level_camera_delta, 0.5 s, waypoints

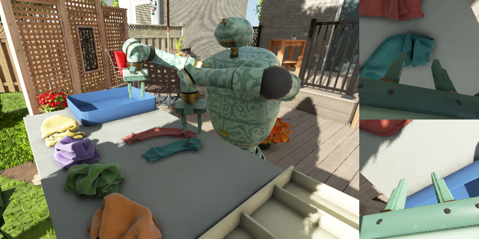R -203 283 963, 0 100 0, -95 0 -33, 46. L 53 355 739, 8 100 -3, 95 -9 -31, 50. Base. Camera 1232, 0 39 92, 100 -1 0

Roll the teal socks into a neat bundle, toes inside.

R500500500 L550523480520499560497 B500500500
